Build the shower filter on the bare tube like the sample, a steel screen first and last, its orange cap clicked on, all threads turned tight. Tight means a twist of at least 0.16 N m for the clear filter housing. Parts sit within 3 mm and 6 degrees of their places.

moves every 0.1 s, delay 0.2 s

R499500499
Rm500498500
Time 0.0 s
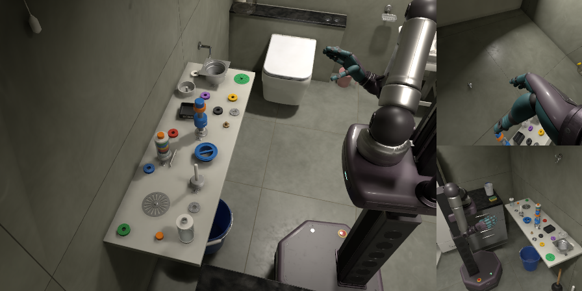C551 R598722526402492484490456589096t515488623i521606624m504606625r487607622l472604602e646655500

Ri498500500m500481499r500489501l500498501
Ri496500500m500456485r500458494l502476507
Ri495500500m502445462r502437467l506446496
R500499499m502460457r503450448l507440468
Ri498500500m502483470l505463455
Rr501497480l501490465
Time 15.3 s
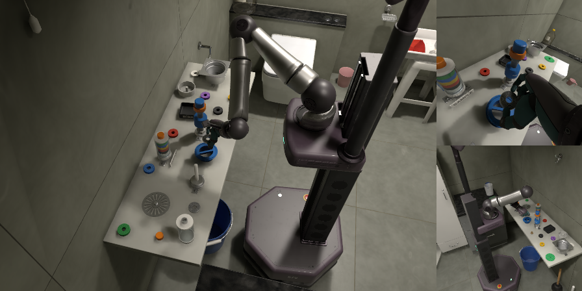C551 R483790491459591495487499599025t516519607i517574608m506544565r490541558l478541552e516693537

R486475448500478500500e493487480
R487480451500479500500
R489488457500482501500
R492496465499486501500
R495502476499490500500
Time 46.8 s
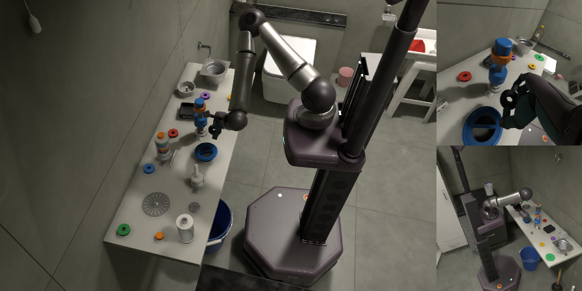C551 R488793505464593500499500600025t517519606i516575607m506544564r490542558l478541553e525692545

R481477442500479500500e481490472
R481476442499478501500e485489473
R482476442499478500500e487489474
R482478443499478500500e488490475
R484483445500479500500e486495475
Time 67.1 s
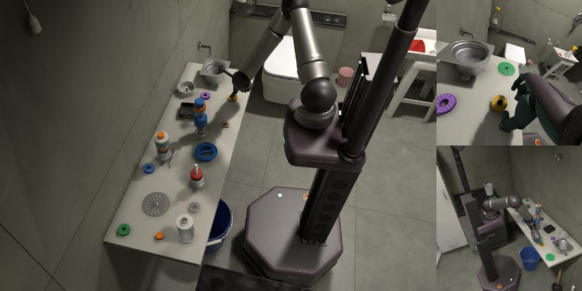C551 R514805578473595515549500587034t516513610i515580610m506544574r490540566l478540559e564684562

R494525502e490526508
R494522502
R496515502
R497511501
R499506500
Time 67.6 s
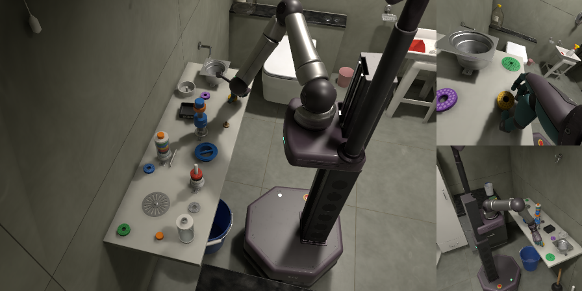C551 R512814579473595515549500587034t516513610i515580610m506544574r490540566l478540559e560693564

hold
hold
hold
Rt501505497i501496497
hold
Rt501505498i501496498
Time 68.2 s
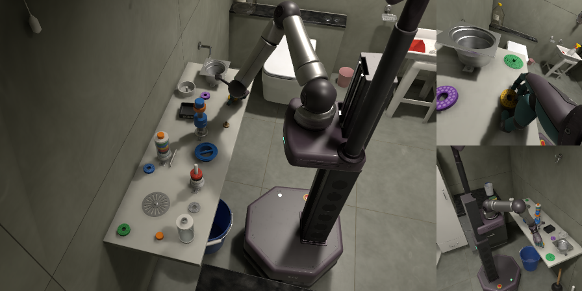C551 R511817580473595515549500587034t516513609i515580610m506544574r490540566l478540559e559696565

Rt500505499i500495500
Rt500505500
Rt500502499i500498499
Rt500503499i500497498m500500497r500500497l500500498
Rl501500497
R501496498t500504499i500496499m500500497r500500497
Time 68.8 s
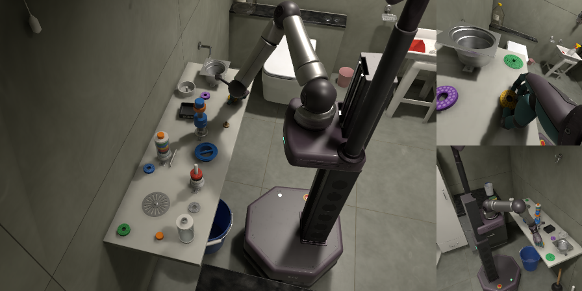C551 R511817580473595515549500587025t516519607i516575608m506544574r490540566l478540559e559696565

R501489497m500500497r500500497l501501498
R498479488500498500500m500500497r500500497l500500498
R494471475500495500500
R489470458500492500500m500500497r500500497l500500498e493478489
R485474446500490500500e485484489
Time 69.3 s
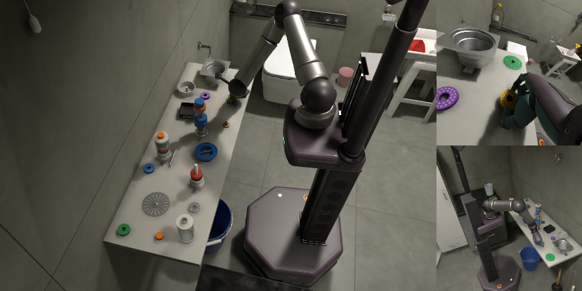C551 R511814579473595515549500587025t516519606i516575607m506544569r490540561l479540555e559693564

R483480438500488500500m500500497r500501498l500501498e478491489
R481483436500487500500e473494488
R481484435500487500500e469497486
R481485435500487500500m500501499r499501499e467499485
R481485435500487500500e464500482
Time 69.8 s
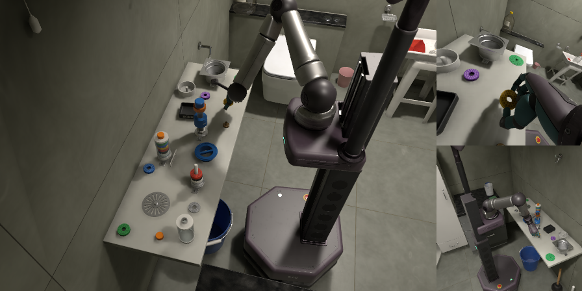C551 R505804557471595511535500594025t516519606i516575607m506544565r490541558l478541553e552686559

R481485435500487500500e463501480
R481484435500487500500e462500478
R481484435500486500500e463500476
R480483436500485500500e464500474
R480483436500484500500
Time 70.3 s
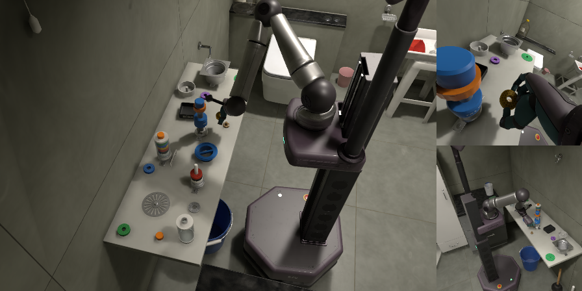C551 R496797529470595505517500599025t516519606i516575607m506545564r490541558l478541552e537686552

R480481437500482500500
R480481437499481500500e473495471
R479479438499480501500e477495472
R479479438499479501500e479495471
R480478438500478500500e480493470
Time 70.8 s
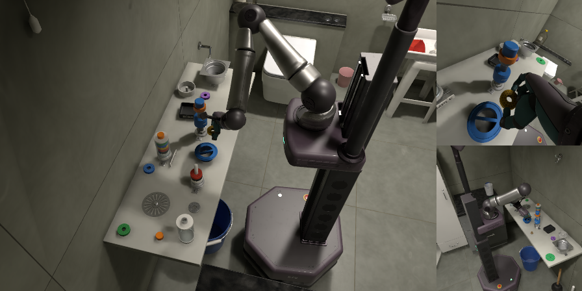C551 R488790501470595498492499600025t516519606i516575607m506545564r490541558l478541552e523685539

R480478438500478500500e482493470
R481479438500478500500e484494471
R481483440499479500500e485497472
R484490447499481500500e485501475
R487498458500485501500e485505479
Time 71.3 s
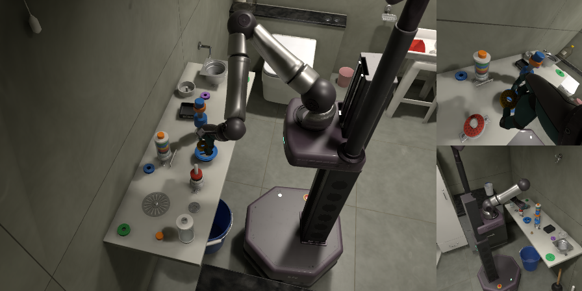C551 R479781474472595489462500592025t516519606i516575607m506545564r490541558l478541552e514682526

R492504473500490501500
R496507486
R499505495499498500500
hold
hold
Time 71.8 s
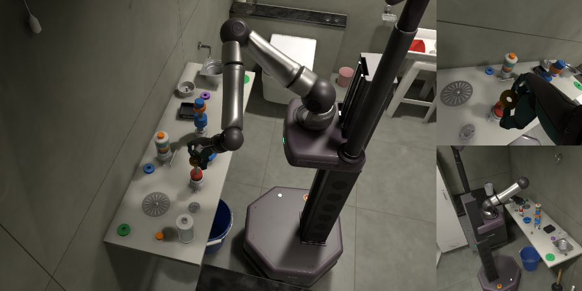C551 R473780457474595483443499582025t516519606i516575607m506545564r490541558l478541552e509684517

hold
hold
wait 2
Rt501503500r500501500
R501499502
hold
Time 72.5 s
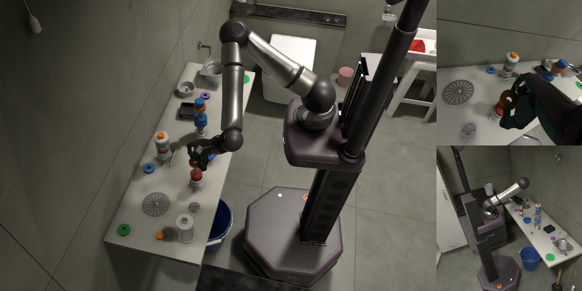C551 R473781456475595482443500582025t516519606i516575607m506545564r490541558l478541552e508684517

hold
hold
hold
R502504501
R502509502
R502515502
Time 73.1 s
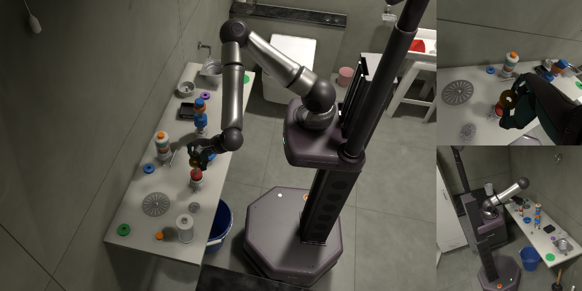C551 R473781456475595482443500582026t517519607i516575607m506545564r490542558l478541552e509684518

R502518502
R502524501
R502528501
R501528500e488523495
R501524501
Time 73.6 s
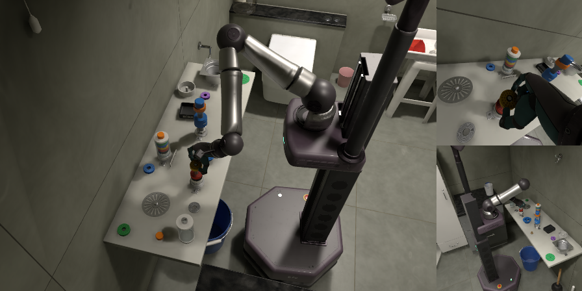C551 R474788457475595482443500582026t517519607i516575607m506545564r490542558l478541552e506688516

R501516501
R501508501
R501503500
hold
hold
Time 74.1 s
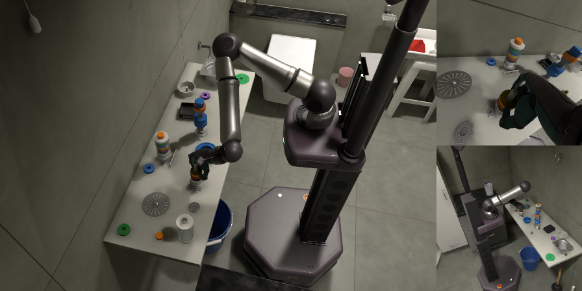C551 R474797457475595482443500582026t517519607i516575607m506545564r490542558l478541552e502695515

hold
Ri500497499
Rt500501500i500499500
Rt500499500i500501500
Rt500497501i500503500
Rt499495503i499504502
hold
Ri499503502m500499504r500499502l500499502
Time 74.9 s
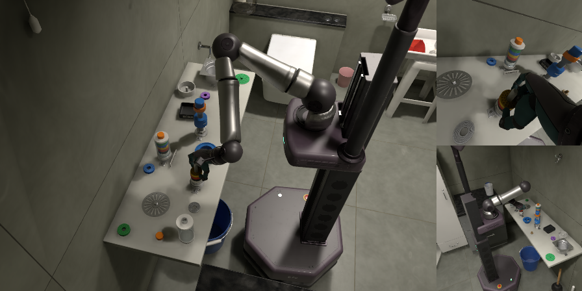C551 R474797457475595482443500582028t517518607i516576608m506545564r490542558l478541552e502696514

Rt499499500m500499507r500497503l501498503
R502498501m500499507r500499506l501499505
R504493503m500500505r500500505
R507486505m500500503l500500503
R510476506500503501500m500500502r500500502l500500502
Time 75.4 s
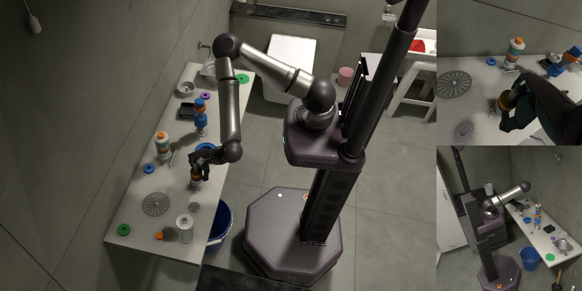C551 R474797457475595482443500582034t515513610i515581610m506544571r490540561l479539556e502696514

R510470506500507501500r500500502
R497467499500512501500e506484498
R480470493500516501500e500491491
R459480491499519501500e492505485
R445492495499522501500
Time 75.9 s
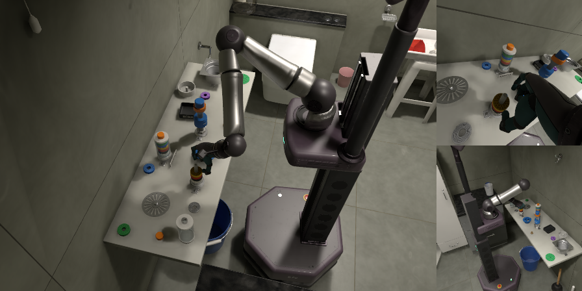C551 R476787459472595484449500586034t515513609i515581610m506543574r490540566l479539559e506689516

R438507500499523501500
R437517504500523502500
R438525505500522502500
R439528507500522503500e481542471
R441532510500522503500
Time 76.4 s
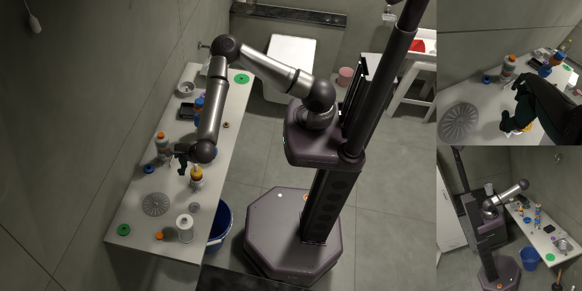C551 R456784457468594491474500597034t515513609i515581610m506543574r490540566l479539559e500694508

R445533514500522503500
R455530522500520502500
R467524528500518501500
R480518530500513500500
R490514525500508500500
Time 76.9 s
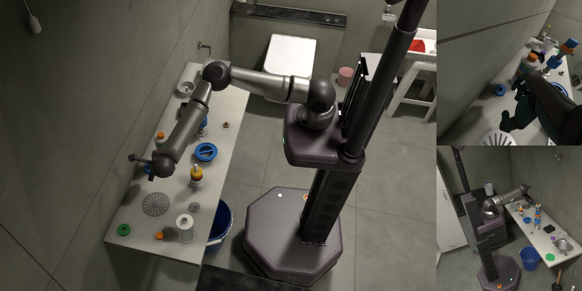C551 R429798461465594504510500599034t515513609i515581610m506543574r490540566l479539559e494712495

R497510517500504500500
R499506510
hold
hold
R501500501
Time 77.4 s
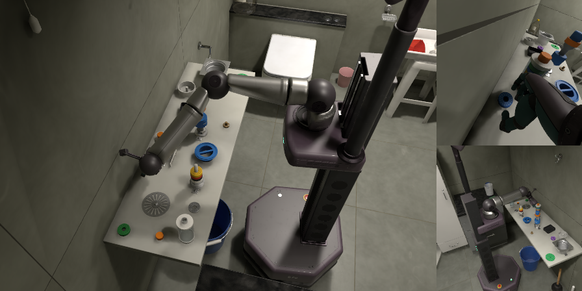C551 R423805471466594508523500597034t515513609i515581610m506543574r490540566l479539559e493719494

hold
hold
R501504503
R500509506
R500515509
R499517510
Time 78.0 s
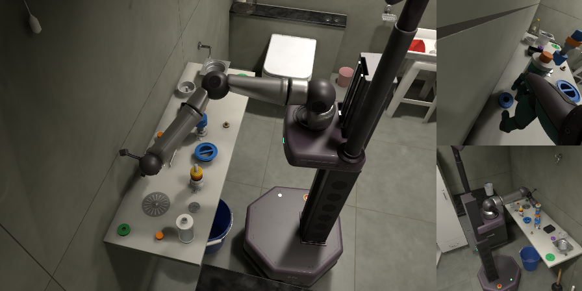C551 R423805471466594508523500597034t515513609i515581610m506543574r490540566l479539559e493719494

R500519509
R500519507
R501516504
R501513502
R501509501
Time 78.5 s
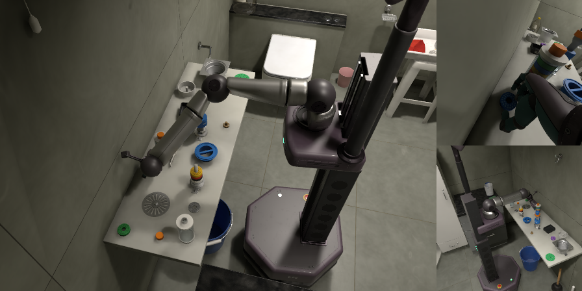C551 R422812474466594508523500597034t515513609i515581610m506543574r490540566l479539559e493724495

R501505501
hold
hold
hold
Rt501505497i501495497
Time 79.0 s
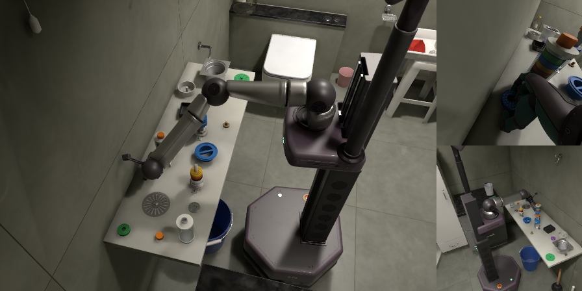C551 R422817475466594508523500597034t515513609i515581610m506543574r490540566l479539559e493726494

hold
Ri501495498
Rt501505499i501495500
R501499501t500501500i500499500
Rt500503499i500498499m500500499r500500499l500500499
Rt500504499i500497499m500500497r500500497l501500497
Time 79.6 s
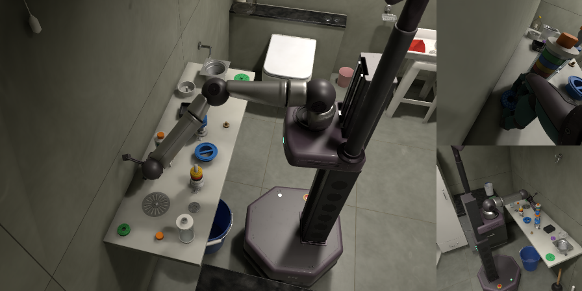C551 R422817475466594508523500597026t516518607i516575608m506543574r490540566l479539559e493726494

Ri500496499
R501496499m500500497r500500497
R501491495500499500500m500500497r500500497l500500498
R503482485500495500500m500500497l500500498
R507475473500490500500m500500497r500500497l500501498
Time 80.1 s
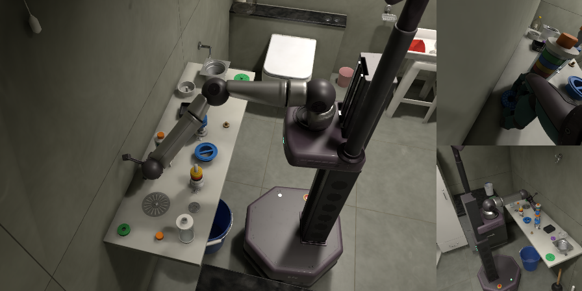C551 R422817475466594508523500597025t516519606i516575607m506544570r490540562l479539556e493726494

R515467466500485500500
R526461467500481500500m500500497r500501498l500501498e504463513
R537457474499479500500e507457523
R546457483499478500500e511455530
R552458489500477500500m500501499r500501499l500501499e515453532
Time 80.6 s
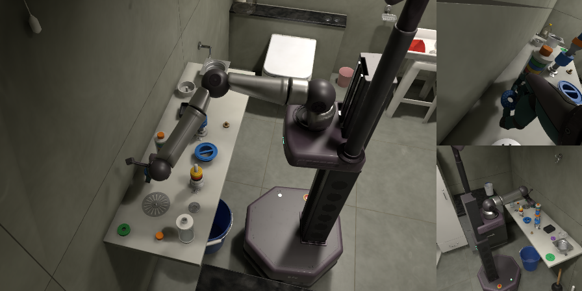C551 R428805463465594502505499600025t516519606i516575607m506544566r490541559l478541553e493717494

R555460493500477500500e518454531
R556460494500477500500e521455530
R556461496500477499500e524457528
R556466497500477499500e525461526
R556473498500478499500e525466523
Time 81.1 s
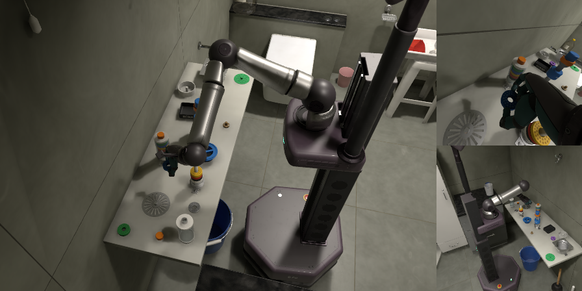C551 R450787458466593490471500596025t516519606i516575607m506545564r490542558l478542552e500697508

R551484498500481500500e520475518
R540496499500486500500e512487512
R527504499500491500500
R514506500
R507505500500498499500
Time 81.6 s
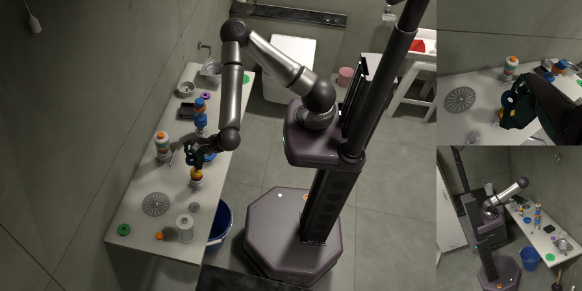C551 R471779456470593481446499584025t516519606i516575607m506545564r490542558l478542552e509683517

hold
hold
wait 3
R500503501
R500508501
R500513501
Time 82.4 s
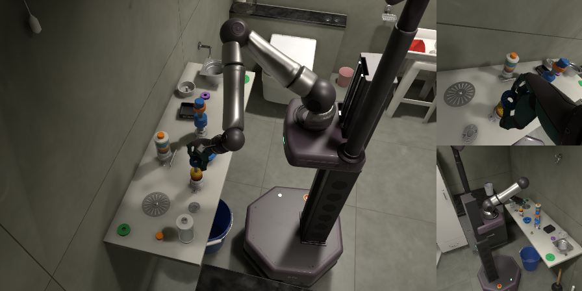C551 R473781456471594480443500582025t516519606i516575607m506545564r490542558l478542552e509684517

R501516500
R501519500
R501522501
R501521501
R501517501
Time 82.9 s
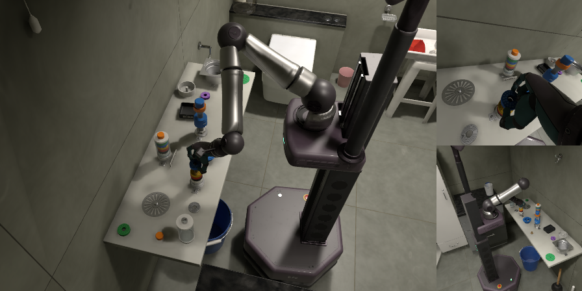C551 R473786456471594480443500582025t516519606i516575607m506545564r490542558l478542552e506687516

R501511501e495512500
R501506500
hold
hold
hold
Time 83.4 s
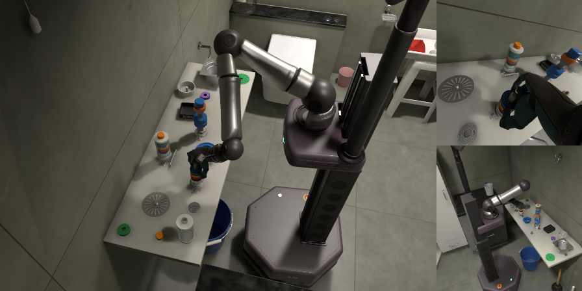C551 R473793456471594480443500582025t516519606i516575607m506545564r490542558l478542552e503693515

hold
Rt500501500i500499500
Rt500499500i500501500
Rt499497501i500503500
Rt499495503i499504502
hold
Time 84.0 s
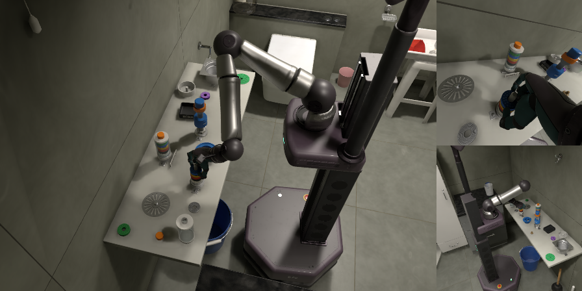C551 R473793456471594480443500582027t516518607i516576608m506545564r490542558l478542552e503693515

Ri499502502m500499504r500499503l501498502
Rm500499507r500499504l500499503
R502499501m500499507l500500504
R504493503m500500505r500500502l500499503
R506486504m500500503r500500502l500500502
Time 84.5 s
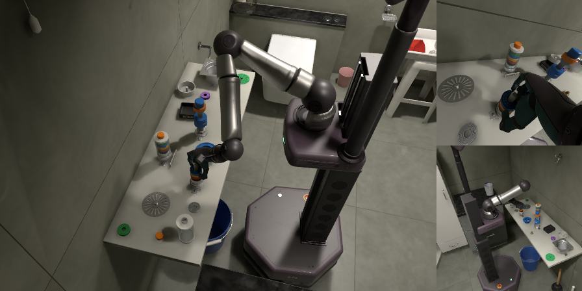C551 R473793456471594480443500582033t515514609i515580610m506543569r490541561l478540554e503693515

R506478505m500500502r500500502l500500502
R503473502499500501500r500500502l500500502
R489473493r500500502
R473478482r500500502
R458488471500499501500e489507482
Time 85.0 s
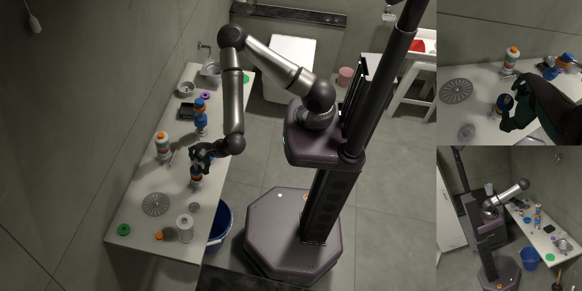C551 R474786457471594480443500582033t515514609i515580610m506543574r490541564l478540558e506688517

R451499465499499501500l501499501
R450509462499499502500
R450514462498500503500
R451518461498500504500
R451520461498500504500
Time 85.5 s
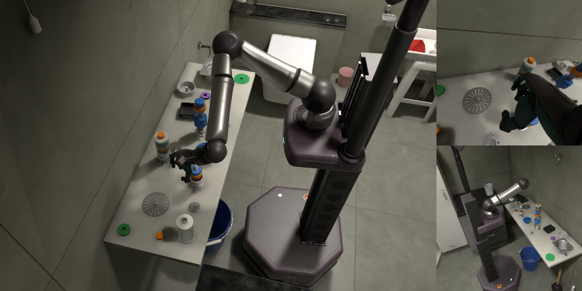C551 R456784444470593479442500582033t515514609i515580610m506543574r490541566l479539560e503690509

R452521461498500504500
R452522461498500503500
R453522461497500504500e489537460
R453523462e491541457
R455523463497500504500
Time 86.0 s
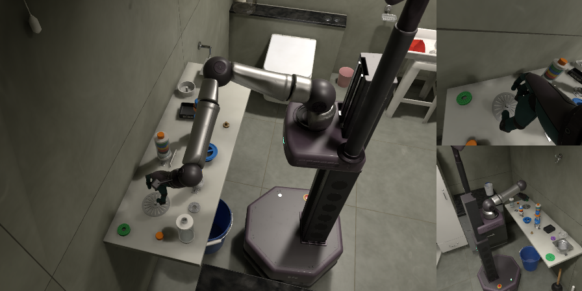C551 R434793427466591476443500582033t515514609i515580610m506543574r490541566l479539560e495703492

R458522466
R466521472498500503500
R476518480
R486513489499500502500
R493508495
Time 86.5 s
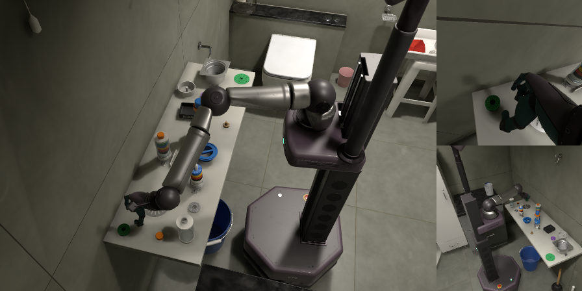C551 R417802413463589474443500582033t515514609i515580610m506543574r490541566l479539560e493719474

hold
hold
hold
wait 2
R499503500
R497508498
